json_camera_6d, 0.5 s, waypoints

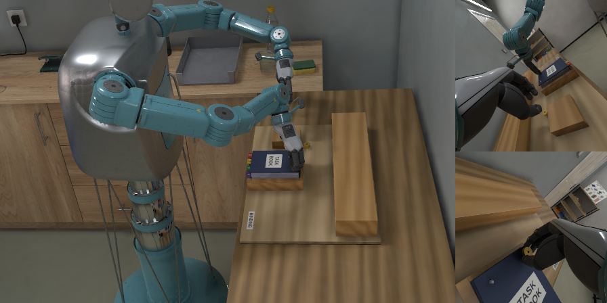R 208 40 1990, 10 80 59, 27 54 -79, 14, tips 13 31 124, 24 61 125, 7 60 125. L 200 -177 2175, 13 95 27, -6 -26 96, 21, tips 15 -29 124, 24 -65 126, 6 -65 125. Base. Camera 2138, -10 -81 -58
{"right": {"position": [0.208, 0.040, 1.990], "rotation": [0.957, -0.237, 0.168, 0.274, 0.544, -0.793], "gripper": 0.014, "thumb": [0.013, 0.031, 0.124], "index": [0.024, 0.061, 0.125], "middle": [0.007, 0.060, 0.125]}, "left": {"position": [0.200, -0.177, 2.175], "rotation": [-0.990, 0.137, -0.020, -0.056, -0.264, 0.963], "gripper": 0.021, "thumb": [0.015, -0.029, 0.124], "index": [0.024, -0.065, 0.126], "middle": [0.006, -0.065, 0.125]}, "base": [0.000, 0.000, 0.000]}

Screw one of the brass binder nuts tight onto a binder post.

{"right": {"position": [0.208, 0.039, 1.988], "rotation": [0.995, -0.079, -0.060, -0.003, 0.582, -0.813], "gripper": 0.000, "thumb": [0.019, 0.046, 0.120], "index": [0.022, 0.054, 0.123], "middle": [0.006, 0.055, 0.123]}, "left": {"position": [0.200, -0.177, 2.174], "rotation": [-0.990, 0.136, -0.020, -0.055, -0.263, 0.963], "gripper": 0.021, "thumb": [0.015, -0.028, 0.124], "index": [0.023, -0.065, 0.126], "middle": [0.006, -0.064, 0.125]}, "base": [0.000, 0.000, 0.000]}
